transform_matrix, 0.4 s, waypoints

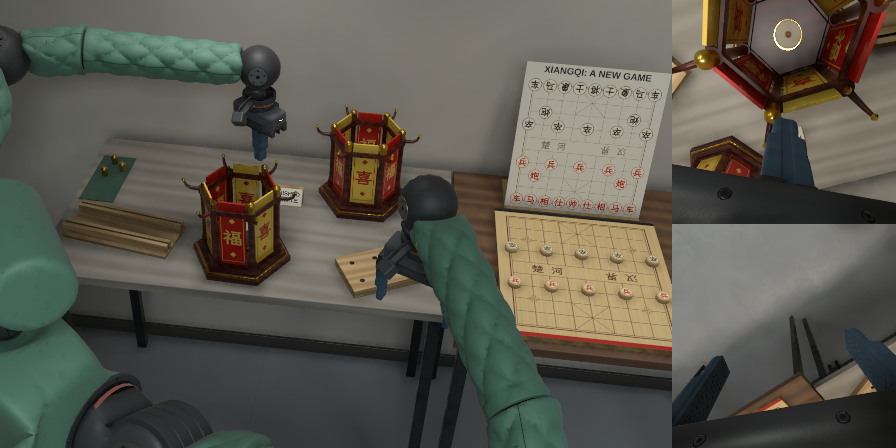R 502 -434 297, -1 0 -100, 0 100 0, 110. L 803 80 231, 0 0 -100, 13 99 0, 0. Base. Camera -433 -790 1256, 68 37 -63, 51 -86 4
right matrix: -1.000 0.000 -0.006 0.502 0.000 1.000 -0.005 -0.434 0.006 -0.005 -1.000 0.297; gripper: 0.110
left matrix: -0.991 0.132 -0.002 0.803 0.132 0.991 -0.004 0.080 0.001 -0.004 -1.000 0.231; gripper: 0.000
base: 0.000 0.000 0.000

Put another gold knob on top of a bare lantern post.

right matrix: -1.000 0.000 -0.003 0.498 0.000 1.000 -0.005 -0.434 0.003 -0.005 -1.000 0.300
left matrix: -0.991 0.132 0.001 0.796 0.132 0.991 -0.006 0.160 -0.002 -0.005 -1.000 0.247; gripper: 0.030
